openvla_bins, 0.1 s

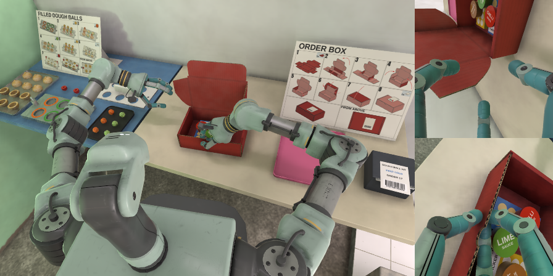R -9 9 959, -55 34 76, 30 -77 56, 4, tips 0 -11 147, 8 5 147, -7 5 148. L -158 -167 1020, 90 33 28, -41 86 30, 70, tips 0 43 146, 37 -21 147, -37 -21 147. Base. Camera 1593, -8 -65 -76

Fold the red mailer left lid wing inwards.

128 128 128 128 128 128 0 128 135 125 122 124 123 136 123 122 128 128 128 128 128 128 126 128 128 128 128 128 128 128 128 128 128 128 128
